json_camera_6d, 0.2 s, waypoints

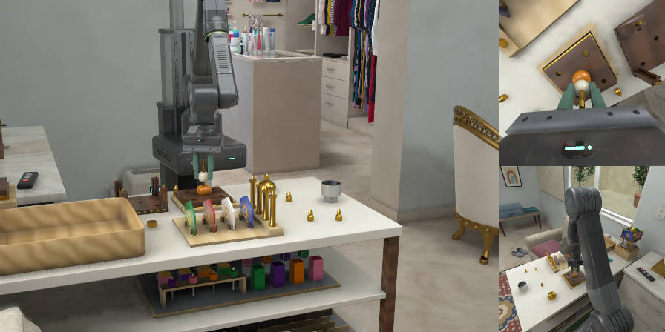R -132 26 1823, -1 97 25, -99 -4 15, 28. Base. Camera 564, 0 -97 -25
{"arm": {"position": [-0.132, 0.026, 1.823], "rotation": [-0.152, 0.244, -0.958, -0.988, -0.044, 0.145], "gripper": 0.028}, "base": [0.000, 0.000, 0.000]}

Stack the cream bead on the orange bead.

{"arm": {"position": [-0.132, 0.039, 1.826], "rotation": [-0.152, 0.242, -0.958, -0.988, -0.043, 0.146], "gripper": 0.000}, "base": [0.000, 0.000, 0.000]}
